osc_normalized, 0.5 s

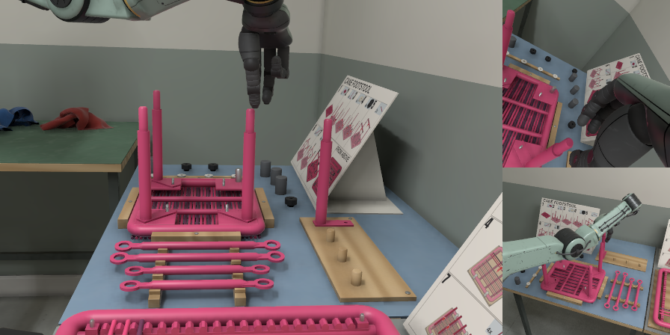R 769 -79 265, 2 1 -100, 3 100 1, 36, tips 19 29 149, 31 84 150, 8 84 150, -13 48 80. Base. Camera 912 -947 372, -16 95 -27, 98 18 3

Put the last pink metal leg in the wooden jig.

[0.121, 0.129, -0.029, -0.005, -0.131, -0.029, 0.37, 0.000, 0.000, 0.000, 0.000, 0.000, 0.000, 0.000, 0.000, 0.000, 0.000, 0.000, 0.000, 0.000, 0.000, 0.000]
